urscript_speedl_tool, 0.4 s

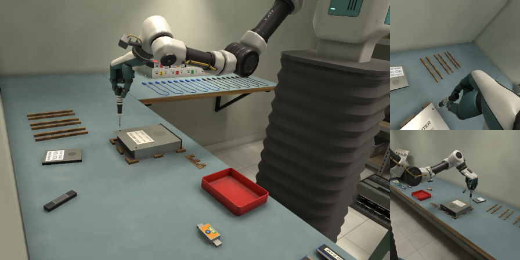R -207 256 838, -8 100 -1, -84 -6 53, 3, tips 18 34 124, 16 61 125, 6 43 66, -9 41 59, -20 38 54. Base. Camera 1226, 4 40 92, 100 -9 0

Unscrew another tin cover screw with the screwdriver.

speedl(in_tool([0.004, -0.006, -0.003, -0.05, -0.08, 1.38]), a=5)
rq_move(255)
set_thumb([0.000, 0.000, 0.000])
set_index([0.000, 0.000, 0.000])
set_middle([0.000, 0.000, 0.000])
set_ring([0.000, 0.000, 0.000])
set_little([0.000, 0.000, 0.000])
set_base([0.000, 0.000, 0.000])
